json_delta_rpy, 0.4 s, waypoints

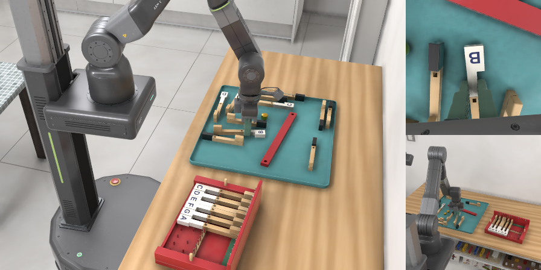R 506 -10 21, 0 0 -100, 17 -99 0, 11. Base. Camera 610 -1197 965, -16 76 -63, 98 20 -1

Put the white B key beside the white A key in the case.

{"arm": {"position": {"x": -0.9, "y": -5.3, "z": 63.1}, "rotation": {"roll": 0.0, "pitch": -0.1, "yaw": -9.4}, "grip": 0.00}, "base": {"forward": 0.0, "left": -0.2, "turn_left": 0.0}}
